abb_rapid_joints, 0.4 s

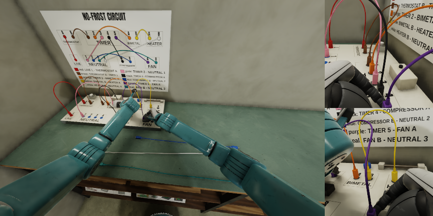R joints 55 1 -66 73 15 -43 92, 570 154 50, 8 71 -70, 100 -8 3, 0, tips 15 38 123, 16 59 126, 7 45 63. L joints 48 10 -26 64 -30 -78 130, 690 324 50, 72 7 -69, 8 -100 -2, 0, tips 16 -37 124, 16 -59 126, 6 -45 63. Torso joints 321. Base. Camera 147 8 524, 74 7 -66, 10 -100 0
T_ROB_R: MoveAbsJ [54.8,1.0,-65.6,72.9,15.5,-43.1,91.6], vmax, fine, tool0;
T_ROB_R: g_MoveTo 0.0;
T_ROB_R: Set_thumb [15.4,37.5,123.3];
T_ROB_R: Set_index [15.8,59.1,125.6];
T_ROB_R: Set_middle [6.7,44.8,62.7];
T_ROB_L: MoveAbsJ [48.0,10.0,-25.7,64.0,-29.6,-78.1,130.4], vmax, fine, tool0;
T_ROB_L: g_MoveTo 0.0;
T_ROB_L: Set_thumb [16.3,-36.9,124.2];
T_ROB_L: Set_index [16.1,-58.5,126.1];
T_ROB_L: Set_middle [6.0,-44.6,63.2];
Set_torso [320.9];
Set_base [0.0,0.0,0.0];

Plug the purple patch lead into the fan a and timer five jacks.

T_ROB_R: MoveAbsJ [54.7,1.0,-65.7,72.8,15.5,-43.2,91.5], vmax, fine, tool0;
T_ROB_R: g_MoveTo 4.8;
T_ROB_R: Set_thumb [16.2,32.5,123.5];
T_ROB_R: Set_index [16.6,64.4,125.9];
T_ROB_R: Set_middle [6.7,44.8,63.7];
T_ROB_L: MoveAbsJ [47.9,10.0,-25.7,63.8,-29.6,-78.0,130.4], vmax, fine, tool0;
T_ROB_L: g_MoveTo 4.6;
T_ROB_L: Set_thumb [17.1,-32.1,124.0];
T_ROB_L: Set_index [16.3,-63.1,125.8];
T_ROB_L: Set_middle [6.0,-44.6,64.2];
Set_base [-0.1,-0.1,0.0];
